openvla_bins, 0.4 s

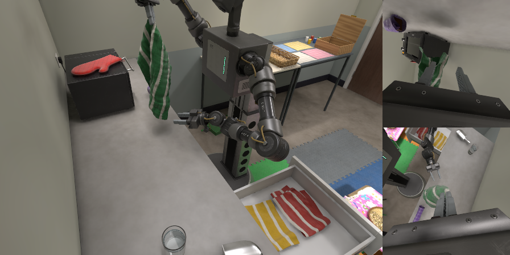R -167 -453 969, 21 96 19, -46 27 -85, 2. L -67 -47 1160, -93 -3 38, -32 59 -74, 50. Camera 1739, 0 -78 -63

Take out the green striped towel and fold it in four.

128 128 128 128 128 128 0 107 127 140 129 121 124 116
